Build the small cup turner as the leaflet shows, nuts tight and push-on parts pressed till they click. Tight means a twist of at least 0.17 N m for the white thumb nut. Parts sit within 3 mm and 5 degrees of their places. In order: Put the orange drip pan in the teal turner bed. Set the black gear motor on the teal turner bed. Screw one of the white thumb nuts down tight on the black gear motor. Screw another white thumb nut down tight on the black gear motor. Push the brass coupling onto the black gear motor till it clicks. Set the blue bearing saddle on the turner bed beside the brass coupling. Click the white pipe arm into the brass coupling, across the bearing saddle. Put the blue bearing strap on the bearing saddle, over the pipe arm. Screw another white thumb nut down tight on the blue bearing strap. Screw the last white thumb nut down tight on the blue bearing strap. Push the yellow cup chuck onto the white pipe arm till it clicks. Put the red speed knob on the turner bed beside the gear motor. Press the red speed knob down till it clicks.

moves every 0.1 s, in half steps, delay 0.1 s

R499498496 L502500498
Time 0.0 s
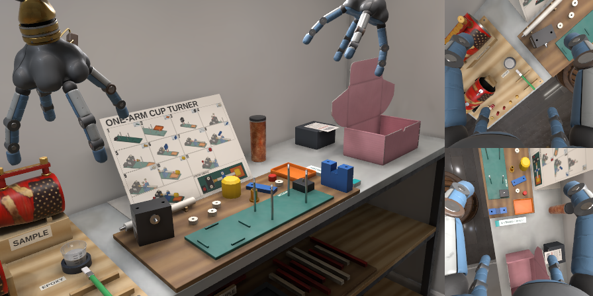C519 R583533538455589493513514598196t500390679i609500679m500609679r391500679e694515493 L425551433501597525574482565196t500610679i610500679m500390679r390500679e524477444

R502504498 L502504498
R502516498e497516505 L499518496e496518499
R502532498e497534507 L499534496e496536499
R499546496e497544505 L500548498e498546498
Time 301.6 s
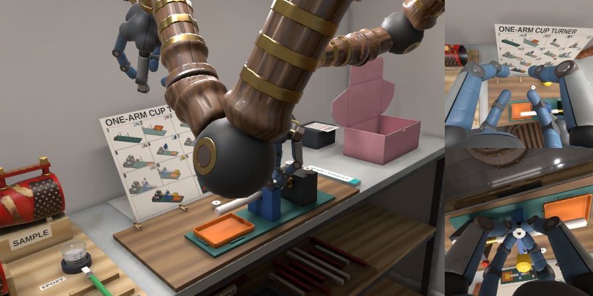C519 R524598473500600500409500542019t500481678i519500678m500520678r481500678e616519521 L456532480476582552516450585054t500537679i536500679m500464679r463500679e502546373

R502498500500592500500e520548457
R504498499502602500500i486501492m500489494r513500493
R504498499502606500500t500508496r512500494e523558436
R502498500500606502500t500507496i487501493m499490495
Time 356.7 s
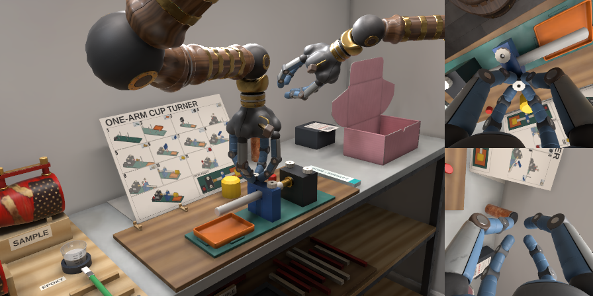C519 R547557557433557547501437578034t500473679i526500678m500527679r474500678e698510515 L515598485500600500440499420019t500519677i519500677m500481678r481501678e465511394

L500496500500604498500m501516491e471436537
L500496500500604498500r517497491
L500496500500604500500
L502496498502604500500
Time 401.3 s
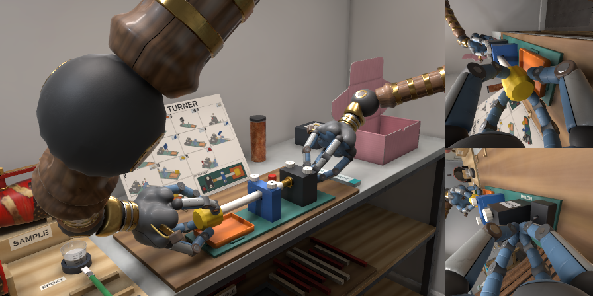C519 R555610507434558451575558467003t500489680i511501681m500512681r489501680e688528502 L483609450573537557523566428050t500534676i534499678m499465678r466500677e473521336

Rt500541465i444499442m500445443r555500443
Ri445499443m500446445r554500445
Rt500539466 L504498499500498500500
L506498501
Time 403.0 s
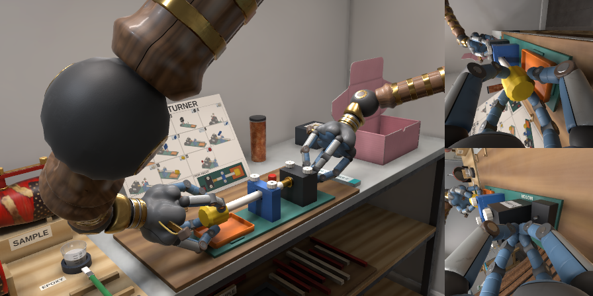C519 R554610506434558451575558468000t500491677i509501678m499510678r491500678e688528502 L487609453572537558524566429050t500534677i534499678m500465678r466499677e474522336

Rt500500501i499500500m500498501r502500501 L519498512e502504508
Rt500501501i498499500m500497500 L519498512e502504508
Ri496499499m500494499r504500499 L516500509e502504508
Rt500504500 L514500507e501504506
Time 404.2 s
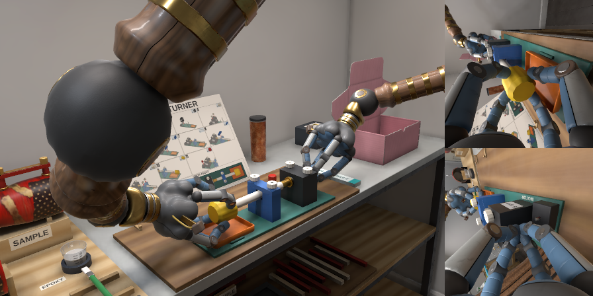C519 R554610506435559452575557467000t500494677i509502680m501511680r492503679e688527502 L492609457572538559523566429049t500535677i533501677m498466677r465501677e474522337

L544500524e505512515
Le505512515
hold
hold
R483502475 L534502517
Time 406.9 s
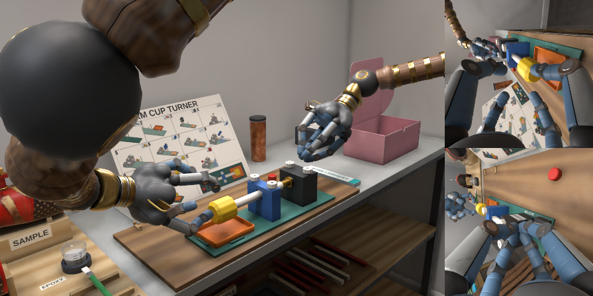C519 R550601523430562465570569483005t500488678i511499680m502512680r490501680e687524507 L482594449572537559523566429066t500543678i543500678m499457678r457501678e470513327

R433552561544502507500e441520512
R440546555542500506500e443518510
R455534540531500504500m501495497e454514505
R473524526521502504500e470510502
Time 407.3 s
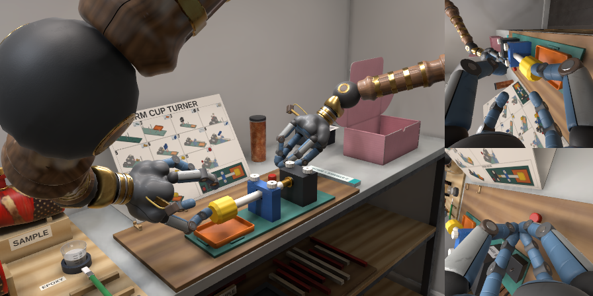C519 R537611535428566482567574503005t500488678i511499680m502512679r490501679e678527509 L482594449572537559524566429067t500543678i543500678m499457678r457501678e470513327

R488512513513502501500i495500497e484506501
Re494502499 L504498499
R502500500
R502500500
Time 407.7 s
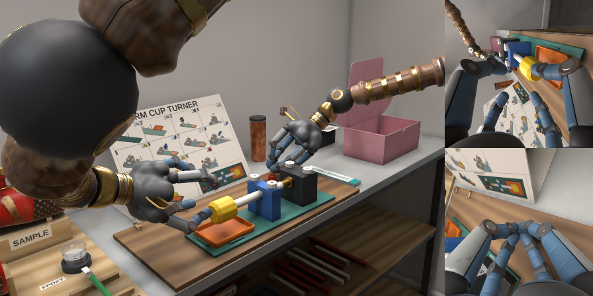C519 R533615539427567488566574510005t500488678i511499680m502512679r490501679e674528509 L482594449572537559524566429067t500543678i543500678m499457678r457501678e470513327

Ri495500497
hold
Rt500501498m500495497
L502498502
hold
Rt500502499
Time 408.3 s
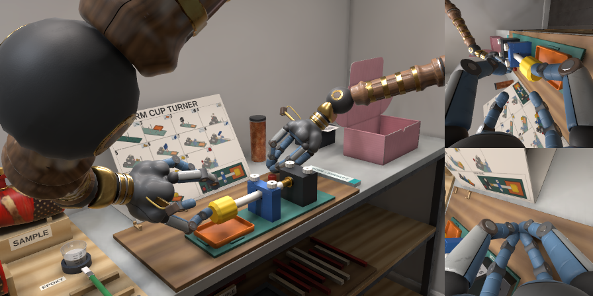C519 R533615539427567489566574510006t500487677i511499679m502512679r490501679e674528509 L482594450572537559524566429067t500543678i543500678m499457678r457501678e470513328

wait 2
Rt500481501i515501501m500487489r486501501
Rt500478501i514501501m500482486r487500501
Rt500482501i513501501m499482486r487500501
Ri512500500m499483484r488500500
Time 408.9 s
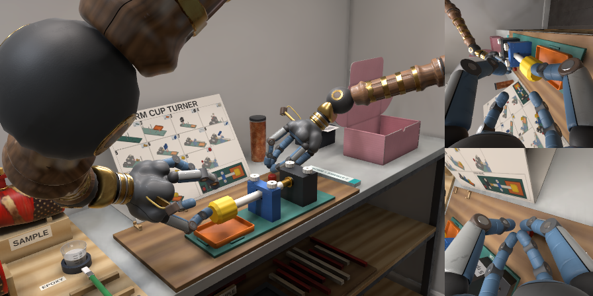C519 R533615539427567489566574510010t500472678i521499680m502502671r481501679e674528509 L482594450572537559524566429067t500543678i543500678m499457678r457501678e470513328

Rt500499501i508500499m499484483
Ri505500499m499485482r494500500
Rt500501500m500489484
Rt500501500i500501500m500493487r499499500
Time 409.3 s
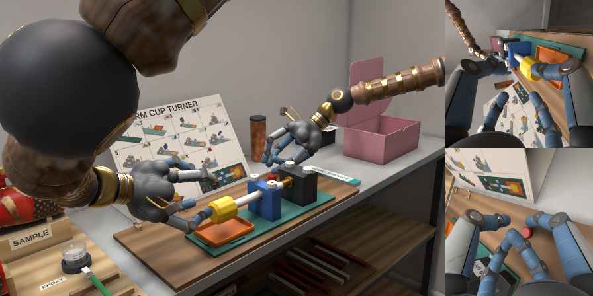C519 R533615539427567489566574510000t500466679i531499679m500479648r470501679e674528509 L482594450572537559524566429067t500543678i543500678m499457678r457501678e470513328

Rm500496489r500499500
Ri499500500m500498491
Rt500501500m499498491r501500500
Ri499500500m499499491
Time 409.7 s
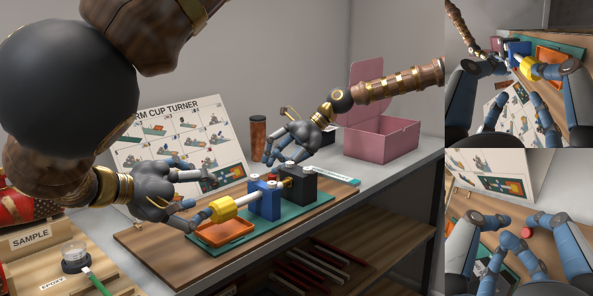C519 R533615539427567489566574510000t500467679i531500679m501474634r469500679e674528509 L482594450572537559524566429067t500543678i543500678m499457678r457501678e470513328

R502500500m500499491
R502508500m500500492
R502518498m500500492
R502526498m500501492
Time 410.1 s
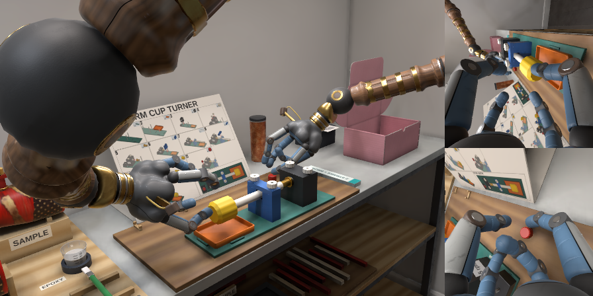C519 R533616539427567489566574510000t500468679i530500679m500473624r470500679e673529509 L482594450572537559524566429067t500543678i543500678m499457678r457501678e470513327

R502530500m500501492
R502524500
R502516498
hold
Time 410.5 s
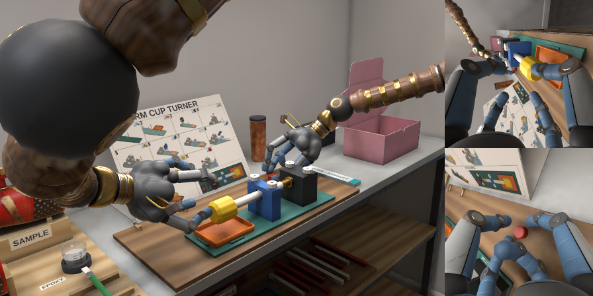C519 R533622539427567488566574510000t500468679i530500679m500474614r470500679e670532507 L482594450572537559524566429067t500543678i543500678m499457678r457501678e470513327

R502500500
hold
hold
Ri490500500r510500500
hold
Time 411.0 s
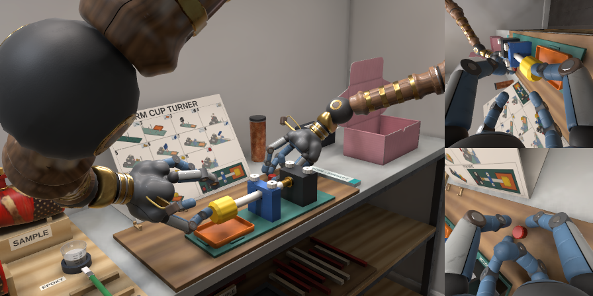C519 R533623539427567489566574510000t500468679i530500679m500474614r470500679e670532507 L482594450572537559524566429067t500543678i543500678m499457678r457501678e470513327

Ri490500499r511500499
Rr508500498
Rr504500499
Ri495500499r504500498
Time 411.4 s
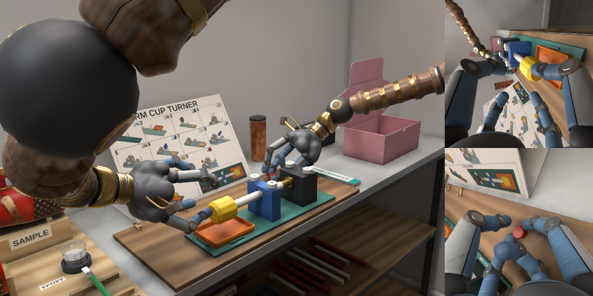C519 R533623539427567489566574510000t500468679i522500680m500474614r480500680e670532507 L482594450572537559524566429067t500543678i543500678m499457678r457501678e470513328

Ri493500497r504500497
Ri492501496
Ri491501495r505499496
Ri491501495
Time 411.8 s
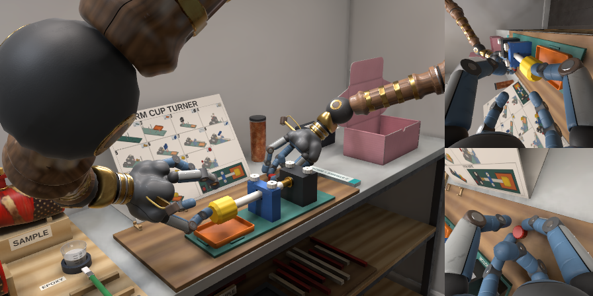C519 R533623539427567489566574510000t500468679i520500679m500474614r479500679e670532507 L482594450572537559524566429067t500543678i543500678m499457678r457501678e470513328

hold
hold
R502488500e502494508
R504476497e509488512
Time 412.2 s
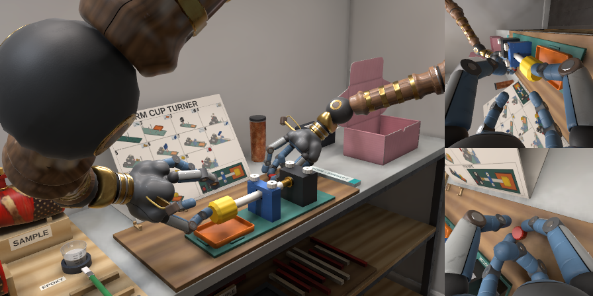C519 R533623539427567489566574510000t500468679i519501678m500474614r478499679e670532507 L482594450572537559524566429067t500543678i543500678m499457678r457501678e470513327

R512452489502494500500e524478516
R520432478502488500500e537470519
R537420462500484500500e553462520
R551418442500480500500e564460513
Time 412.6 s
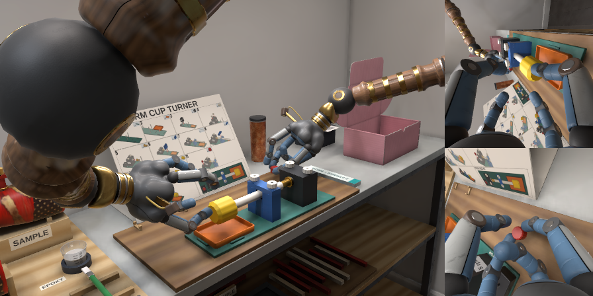C519 R536611536428568486566574514000t500468679i519501678m500474614r478499679e680525511 L482594450572537559524566429067t500543678i543500678m499457678r457501678e470514327

R565430429500476500500e566460505
R568450423500474500500e561466498
R558484433498474500500e540482494
R543518450498478500500e517498492
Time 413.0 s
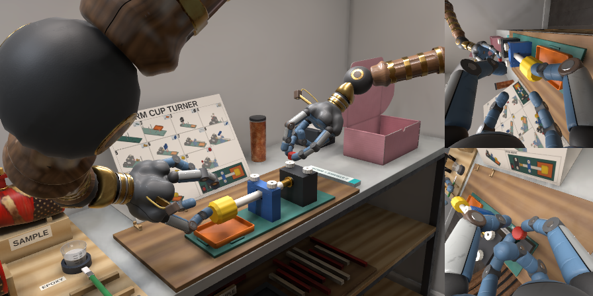C519 R549598521431568475563573526000t500468679i519501678m500474614r478499679e693518510 L483594449572537559524566429067t500543678i543500678m499457678r457501678e470514328

R525540472498486500500e496512491
R510550488498492500500e483520489
R503542495e482518493
R502526498
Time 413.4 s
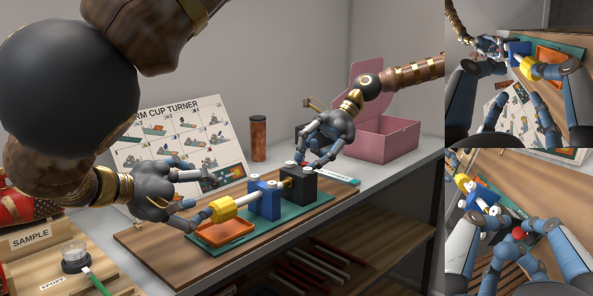C519 R553607515433567468560574530000t500468679i519501678m500474614r478499679e692521507 L482594450572537559524566429067t500543678i543500678m499457678r457501678e470514328

R502510500
R504502499
hold
hold
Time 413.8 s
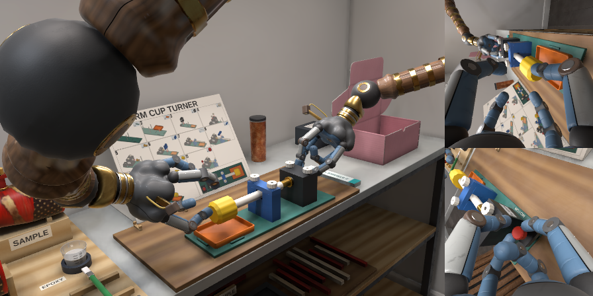C519 R553610515434568468560574530000t500468679i519501678m500474614r478499679e692522507 L482594450572537559524566429067t500543678i543500678m499457678r457501678e470514327

R500506500502500500500
R498512498502500502500
R500512498
R502508500
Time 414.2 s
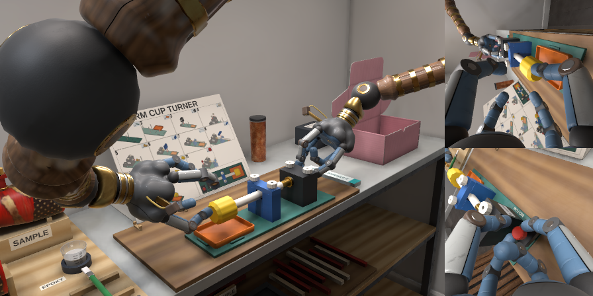C519 R553611515433567469560574531000t500468679i519501678m500474614r478499679e691523506 L482594450572537559524566429067t500543678i543500678m499457678r457501678e470514328

R502508500
R502508498
R502508498
R502508500
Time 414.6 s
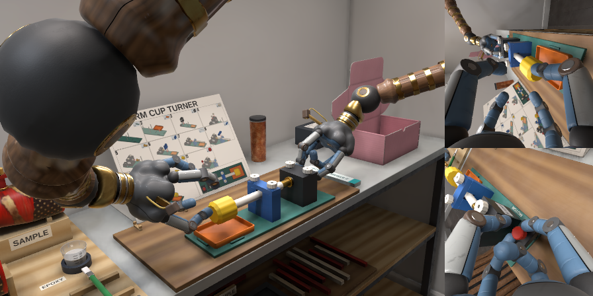C519 R553613515433567469560574531000t500468679i519501678m500474614r478499679e690524505 L482594450572537559524566429067t500543678i543500678m499457678r457501678e470514328

R502506500
R502504500
hold
hold
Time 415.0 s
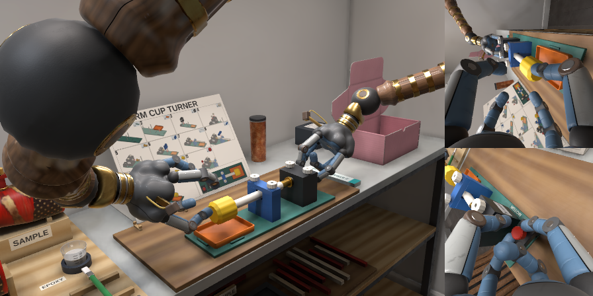C519 R553614515433567469560574531000t500468679i519500678m500474614r478498678e690524505 L482594450572537559524566429067t500543678i543500678m499457678r457501678e470514328

Ri510500500r491500500
Rr490500500
Ri510500499r490500499
Ri511500500r489501500
Ri504500501r491501501
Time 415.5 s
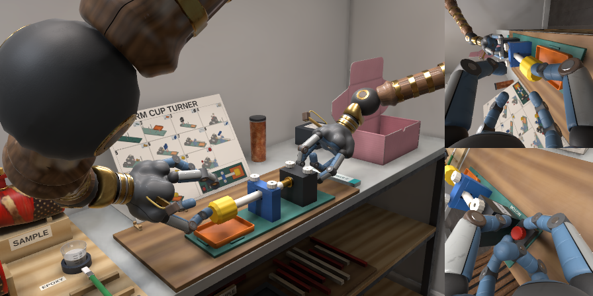C519 R553615515433567469560574531000t500468679i527499677m500474614r470498678e690524505 L482594450572537559524566429067t500543678i543500678m499457678r457501678e470514328

Ri500500501r499501502
Ri497500501r505501501
Rr507501500
hold
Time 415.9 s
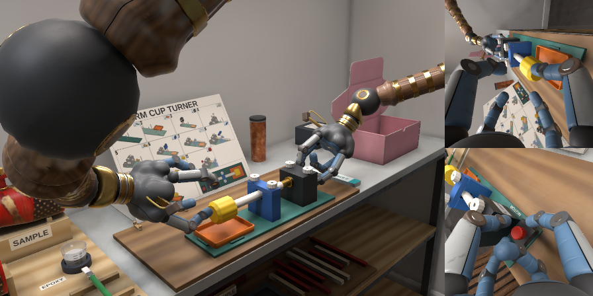C519 R553615515433567469560574531000t500468679i530499678m500474614r467499679e690524505 L482594450572537559524566429067t500543678i543500678m499457678r457501678e470514327

hold
R502490500r503501500
R504482501r504501500
R506468501493500495500r505501499
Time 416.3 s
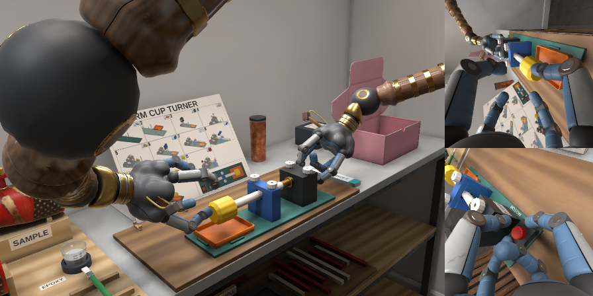C519 R553614515433567469560574531000t500468679i529499678m500474614r470500679e691524506 L482594450572537559524566429067t500543678i543500678m499457678r457501678e470514328

R504458501483500489500r501500500
R500456502471500479500r499500500
R496458501461500469500r498500500e447464568
R492460500456500464500e431462573
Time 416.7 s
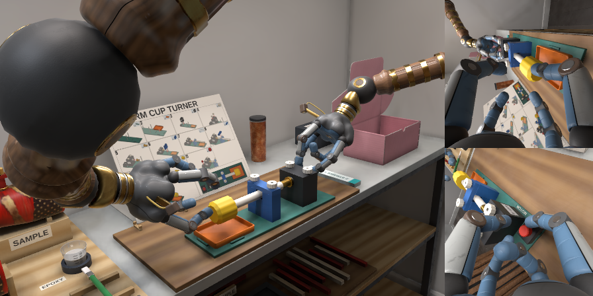C519 R554605515441569458568570519000t500468679i529499678m500474614r472500679e686517516 L483594450572537559524566429067t500543678i543500678m499457678r457501678e470514328

R490464500458500464500e426468564
R491472498470500472500e438478546
R495480497480500482500e457486527
R502490498490500490500
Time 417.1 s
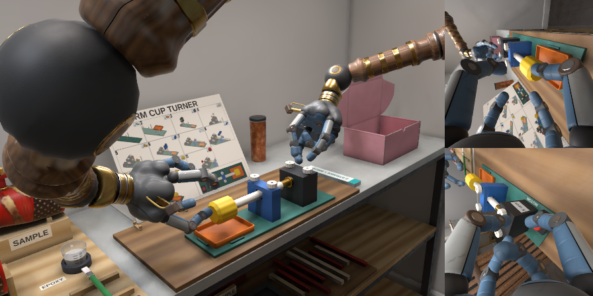C519 R552599515457567440584555502000t500468679i529499678m500474614r471500679e674512526 L482594450572537558524566429067t500543678i543500678m499457678r457501678e470513327

L504498497
hold
hold
Rt500498500i505501500m500502511r494500500
